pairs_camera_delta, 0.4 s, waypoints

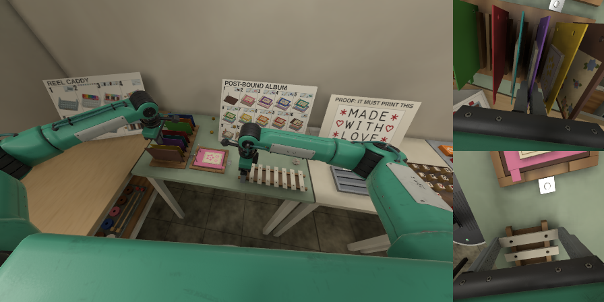R 78 82 665, 0 63 77, 20 -76 62, 100. L -298 -49 685, -11 51 86, -10 85 -52, 5. Camera 1391, 0 -64 -77

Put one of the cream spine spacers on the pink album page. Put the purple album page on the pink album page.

R: position x=-25 y=-54 z=-35 rotation rx=+0.4 ry=-0.5 rz=-0.3 grip=-6 | L: position x=-1 y=-48 z=-69 rotation rx=+0.0 ry=-0.1 rz=-0.1 grip=-5
